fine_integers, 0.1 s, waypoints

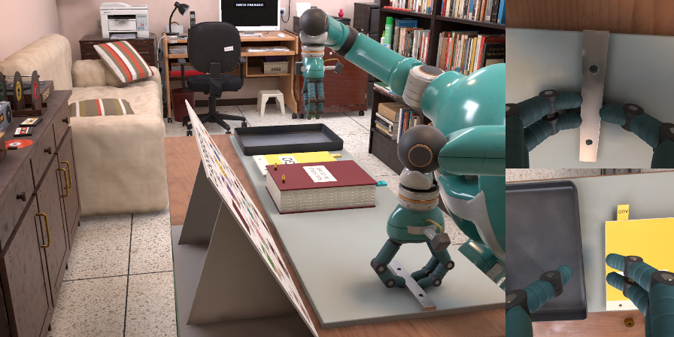R 392 -311 139, 0 0 -100, 10 99 0, 36, tips 0 -27 145, 12 26 147, -12 26 147. L 481 358 11, -2 1 -100, 99 -10 -2, 16, tips 0 18 129, 12 -15 130, -12 -15 130. Base. Camera 932 1011 488, -26 -90 -34, -96 27 0
39230,-31059,13886,-1609,-31359,24,3578,0,-2709,14508,1151,2553,14666,-1152,2605,14678,48083,35802,1085,-23177,-20972,142,1568,0,1793,12881,1152,-1482,13044,-1152,-1487,13046,0,0,0

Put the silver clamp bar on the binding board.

39276,-31040,13858,-1606,-31358,29,3617,0,-2695,14509,1152,2636,14574,-1152,2658,14708,48058,35793,780,-23186,-20943,180,1918,0,2027,12859,1152,-1674,13029,-1152,-1674,13034,-2,6,2
